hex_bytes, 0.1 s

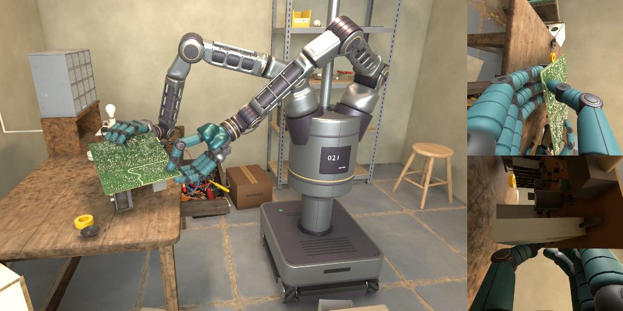R -489 428 1245, -40 -12 -91, 20 -98 4, 2, tips 0 -14 228, 37 18 235, 0 17 235, -37 7 230. L -213 466 1050, -78 46 -43, -40 -89 -22, 0, tips 0 20 228, 37 -14 235, 0 -9 233, -37 -3 232. Camera 1347, 0 36 93, 100 0 0

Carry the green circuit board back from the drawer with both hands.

8058528137A37EB80EFFF80080080080080080080080080080080080080F8837B7805808830FFF8008008008008347FB80081380380080880D
